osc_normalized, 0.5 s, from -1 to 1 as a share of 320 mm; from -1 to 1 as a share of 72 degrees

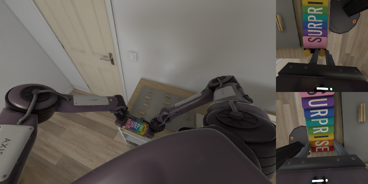R 276 -188 15, 18 16 -97, 68 -74 0, 79. L 392 -49 63, 0 1 -100, -63 78 0, 24. Base. Head -26 52. Camera 123 -36 755, 56 -27 -78, -44 -90 0

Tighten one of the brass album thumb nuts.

[0.000, 0.000, 0.000, 0.000, 0.000, 0.000, -0.39, 0.000, 0.000, 0.000, 0.000, 0.000, 0.000, 0.37, 0.000, 0.000, 0.000, 0.000, 0.000]
